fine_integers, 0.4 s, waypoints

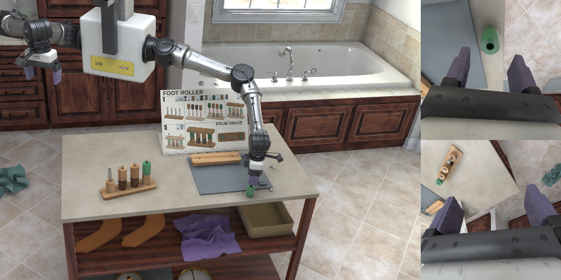R 590 -49 510, 0 0 -100, 0 -100 0, 94. L 379 728 101, 0 0 -100, 98 18 0, 58. Base. Camera 1970 786 1281, -83 -13 -54, -21 97 9
58998,-4856,50953,-31415,3,-5,9400,37875,72801,10089,20103,24130,-20,5837,0,0,0

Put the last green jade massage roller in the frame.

58973,-4867,50967,-31416,4,-5,9400,37870,72719,5731,20107,24130,-24,5837,8,-10,1
